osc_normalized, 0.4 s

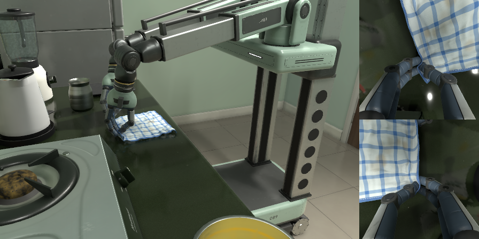R 747 150 34, 25 40 -88, 95 7 31, 0, tips 0 -7 147, 12 4 148, -12 4 148. L 747 299 34, 17 -11 -98, -93 31 -20, 0, tips 0 7 147, 12 -4 148, -12 -5 148. Camera 861 1181 462, -32 -86 -41, -94 35 0

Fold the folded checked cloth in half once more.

[0.008, -0.005, -0.003, 0.000, 0.000, 0.000, 1.00, 0.000, 0.000, 0.000, 0.000, 0.000, 0.000, 0.000, 0.000, 0.000, 0.012, 0.002, -0.002, 0.000, 0.000, 0.000, 1.00, 0.000, 0.000, 0.000, 0.000, 0.000, 0.000, 0.000, 0.000, 0.000]
